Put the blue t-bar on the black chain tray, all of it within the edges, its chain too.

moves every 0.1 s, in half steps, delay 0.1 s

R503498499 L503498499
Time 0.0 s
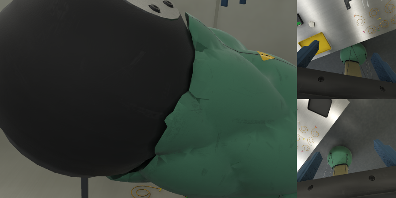C521 R575534568500600500567500575110e698499543 L495545426500600500567500575110e498511301

L502496505500498500500
L501496518500496500500
L499496540500490500500
L496498563500484500460
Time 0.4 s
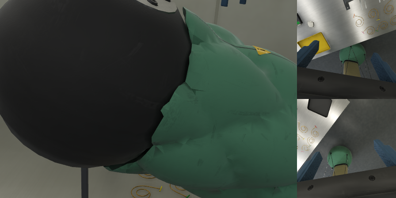C521 R575534568500600500567500574110e698499543 L495545428500600500565500576110e497511302

L495500586500480500460e494474595
R504498500 L494502604501476503460e496472611
L495506608501474503463e495480617
L495512608500474500500e498486620
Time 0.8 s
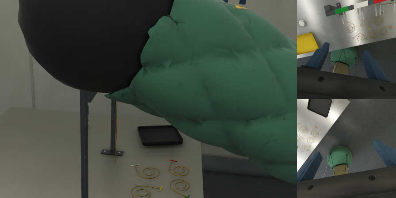C521 R575534568500600500567500575110e698499543 L493546451500600500550500587054e497504325

L493518607500474500500e500492621
R502496496 L491520607502474501500e505498621
L491524607502474501500e506504622
L490524608502474501500e511508626
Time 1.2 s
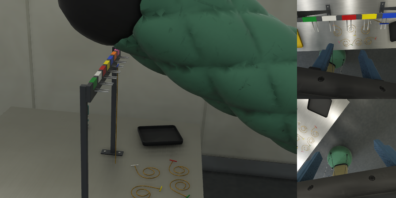C521 R575534568500600500567500575110e699499543 L491550471500600499535501594054e497502342

L491524602502474501500
L492522588501476503500
L493518564501478503500
L497512540502484501500
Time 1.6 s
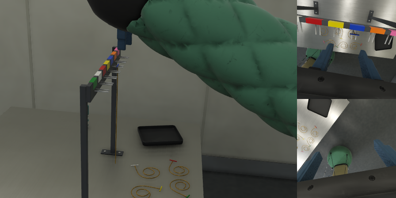C521 R575534568500600500567500575110e699499543 L489556494500600499515501599054e501503367

L498506514502490501500
L499502502502494501500
hold
hold
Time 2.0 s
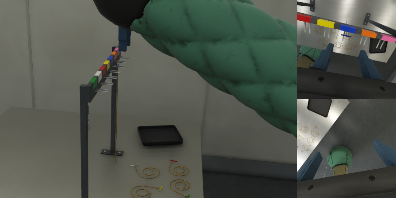C521 R575534568500600500567500574110e699499543 L489557496500600500510500600054e501503369

hold
hold
hold
L500496494
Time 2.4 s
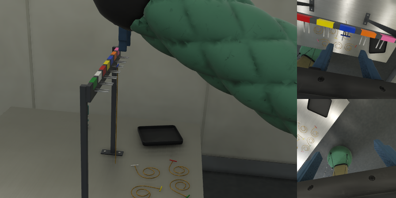C521 R575534568500600500567500574110e699499543 L489557497500600500510500599054e502504369

L500494489
L499494491
hold
hold
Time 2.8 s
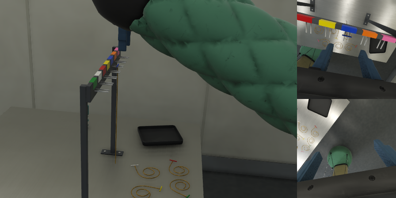C521 R575534568500600500567500575110e699499543 L489557496500600500510500599054e501503368

L497504497500500500497
L491514496
L487528495
L485540494500502500497e492526519
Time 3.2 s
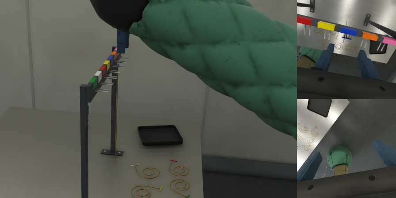C521 R575534568500600500567500574110e699499543 L488559496500600500510500599051e501504368

L489546495e492528519
L495544496502500501497e491530518
L500534496e492528519
L502518496500500500497e496520520
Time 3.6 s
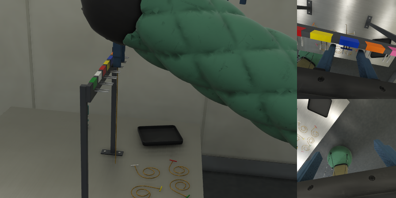C521 R575534568500600500567500575110e699499543 L486570495500600500511500599045e499509368

L502506496
L502500496500500500497
hold
L499496497500500500497
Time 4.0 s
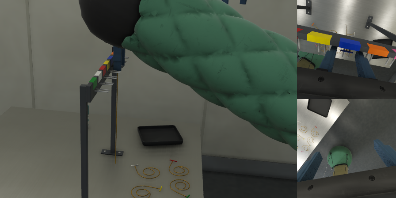C521 R575534568500600500567500575110e699499543 L486571495500600500511500599039e498509368

hold
L502496496500500500497
hold
L502496496502500501497
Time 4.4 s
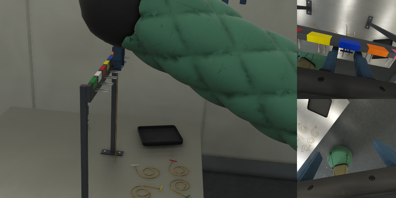C521 R575534568500600500567500575110e699499543 L486571495500600499511501599033e498509368

hold
L499498497501500498497
hold
L502498496500500500497
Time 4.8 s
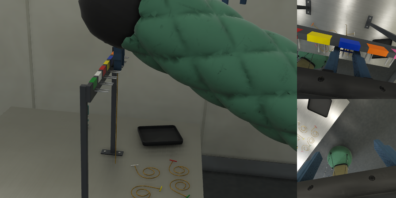C521 R575534568500600500567500575110e699499543 L486571496500600500511500599027e498509368

L502496496
L502496496500500500497
hold
hold
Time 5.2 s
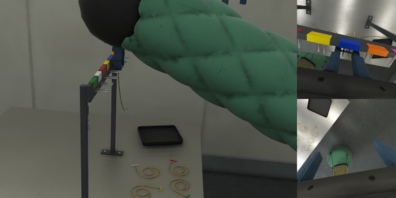C521 R575534568500600500567500575110e699499543 L486571496500600500511500599024e498509368

hold
hold
hold
hold
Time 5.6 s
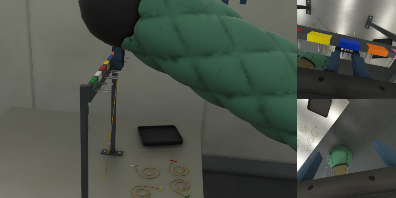C521 R575534568500600500567500575110e699499543 L486571496500600500511500599024e498509368

hold
hold
hold
hold
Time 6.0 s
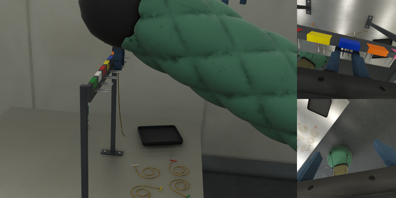C521 R575534568500600500567500575110e699499543 L486571496500600500511500599024e498509368

hold
hold
hold
hold
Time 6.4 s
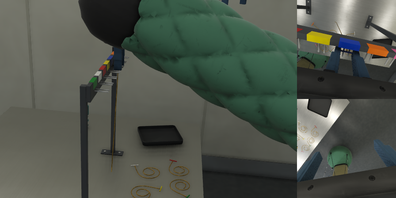C521 R575534568500600500567500575110e699499543 L486571496500600500511500599024e498509368

hold
L504490495
L510482496
L515478495
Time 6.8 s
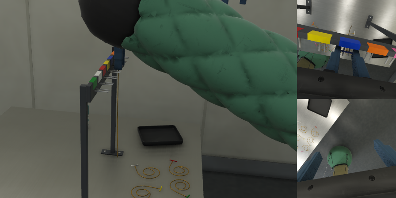C521 R575534568500600500567500575110e699499543 L487570495500600500511500599024e499508368

L517478496
L517486496
L519494501
L522500509
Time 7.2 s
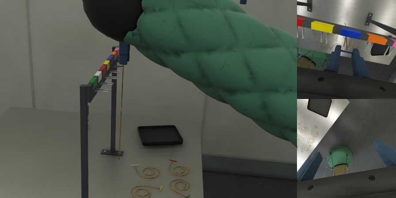C521 R575534568500600500567500574110e699499543 L490567495500600500511500599024e499507368

L527498520
L530498532e516504552
L533496541
L534496555
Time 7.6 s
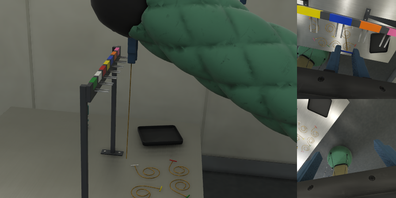C521 R575534568500600500567500575110e699499543 L497567503500600500511500599024e502506375

L530498564
L534498576
L536496586e542520608
L539496594e550524616
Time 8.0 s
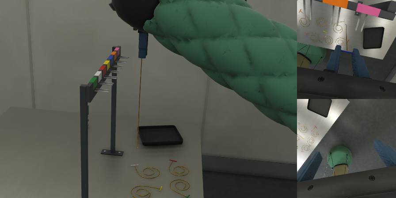C521 R575534568500600500567500575110e698499543 L503567519501600499511501599024e509507391

L542496597e557530620
L544498598e563536621
L540496592
L537498584
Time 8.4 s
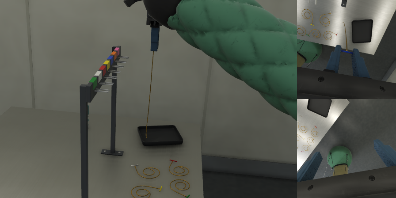C521 R575534568500600500567500575110e699499543 L511567538501600499511501599024e517510408

L532496576
L527496565
L524496553
L519496542
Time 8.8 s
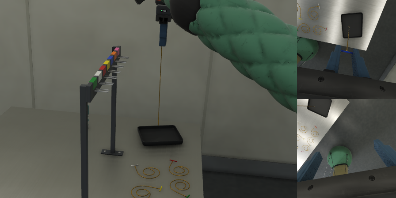C521 R575534568500600500567500575110e698499543 L518567555501600499511501599024e530515425

L514498529
L510498517
L505496509
hold
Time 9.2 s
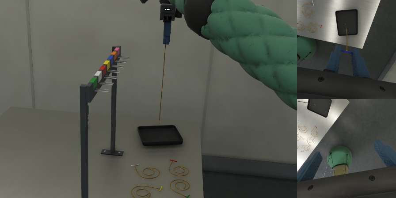C521 R575534568500600500567500574110e698499543 L521567562500600500511500599024e538519434

L502498496
L502498496
hold
hold
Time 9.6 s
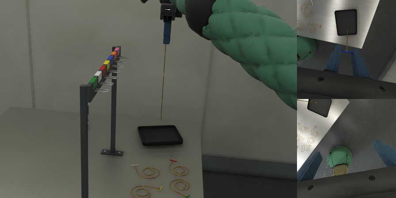C521 R575534568500600500567500575110e698499543 L521567562500600500511500599024e538519435

hold
hold
hold
hold
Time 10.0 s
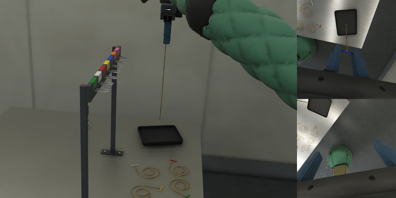C521 R575534568500600500567500574110e698499543 L521567562500600500511500599024e538519435

hold
hold
hold
hold
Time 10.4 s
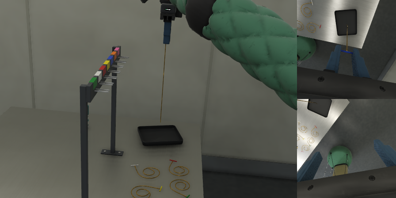C521 R575534568500600500567500575110e698499543 L521567562500600500511500599024e538519435

hold
hold
L500506494
L500518494
L498536495
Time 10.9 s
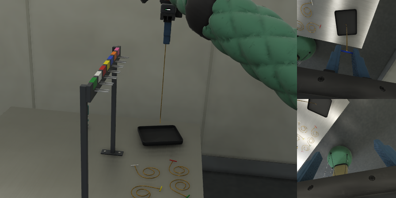C521 R575534568500600500567500575110e698499543 L521568562500600500511500599024e537520434

L498552495
L498568495
L498576495e502552520
L498580495e504554523
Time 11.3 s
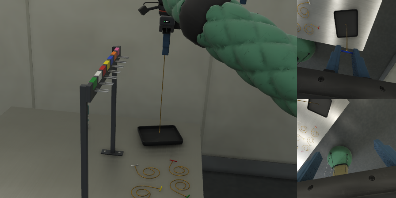C521 R575534568500600500567500575110e698499543 L520581562500600500511500599024e534525434

L500580494e504556523
L500580494
L500580496
L500580496
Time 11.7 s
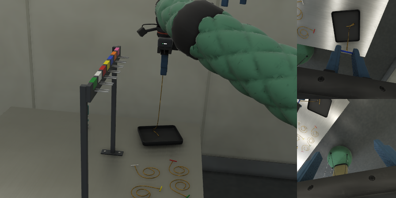C521 R575534568500600500567500575110e698499543 L520597561500600500511500599024e532530434

L502580496
L502580496
L502578496
L502578496
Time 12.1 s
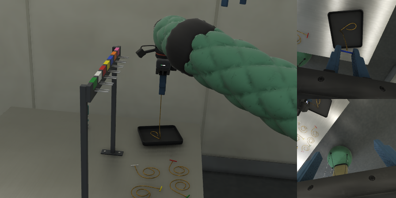C521 R575534568500600500567500575110e698499543 L520615562500600500511500599024e530540435

L500580496
L500578496
L502578496e524566527
L509578499
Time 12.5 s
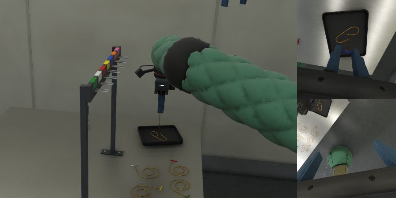C521 R575534568500600500567500575110e698499543 L520632561500600500511500599024e529550436

L517574501
L528566501
L532550502
L532534502
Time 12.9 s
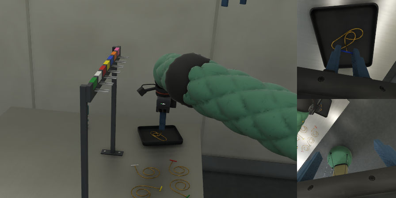C521 R575534568500600500567500575110e698499543 L523649562500600500511500599024e531558439

L525520502
L513510499
hold
L500498496
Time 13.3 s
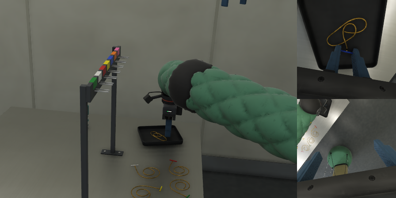C521 R575534568500600500567500575110e698499543 L529655563500600500511500599024e533562441

hold
hold
L500496496502500501514
hold
L499496497500500500500
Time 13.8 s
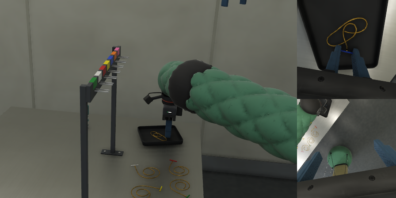C521 R575534568500600500567500575110e698499543 L529655563500600500511500599024e533561440

hold
hold
L502496496
L502490496
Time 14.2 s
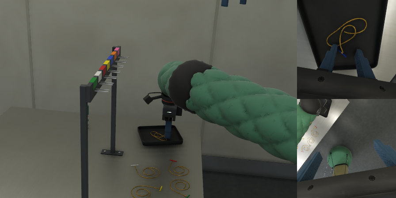C521 R575534568500600500567500575110e698499543 L528655563500600500511500599038e533562440

L500482496
L500462496
L502440496
L502420496500500500540
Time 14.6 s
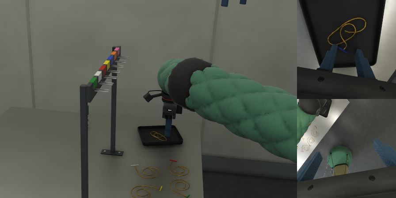C521 R575534568500600500567500575110e698499543 L528652563500600500511500599038e532559440

L502410496500500500540e518468509
L502408496500500500540e519470512
L501412498500500500519
L502432496
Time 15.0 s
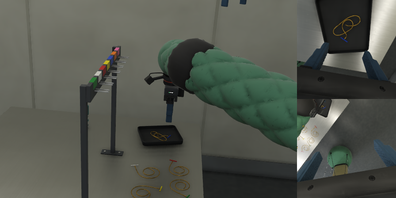C521 R575534568500600500567500575110e698499543 L529632563500600500511500599080e531546438

L500456496
L499474497
hold
hold
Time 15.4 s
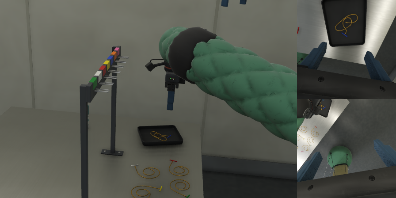C521 R575534568500600500567500575110e698499543 L529624563500600500511500599080e531543437

hold
hold
hold
L500496496
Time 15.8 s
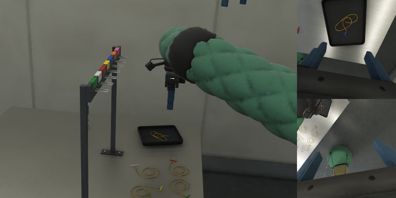C521 R575534568500600500567500575110e698499543 L529624563500600500511500599080e531543437

hold
hold
hold
hold
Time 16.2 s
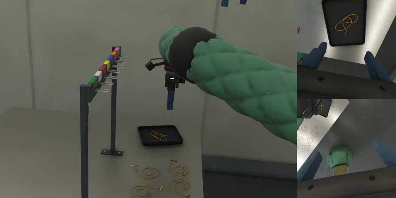C521 R575534568500600500567500575110e698499543 L529624563500600500511500599080e531543437

done
